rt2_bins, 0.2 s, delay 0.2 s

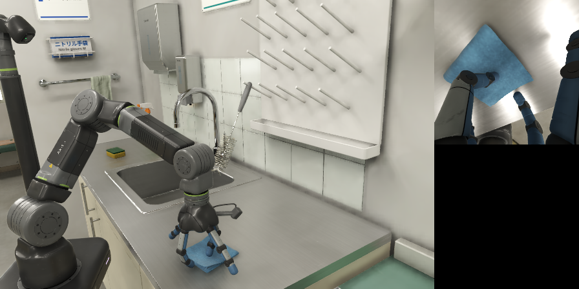R 448 -98 17, -2 -2 -100, -74 -67 3, 42, tips 0 -29 146, 115 0 129, 0 30 147, -115 0 129. Camera 486 -838 518, 3 96 -28, 100 -5 -6

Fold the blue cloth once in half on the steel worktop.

0 129 129 128 128 128 128 201 128 130 128 128 128 128 128 126 128 128 128 128
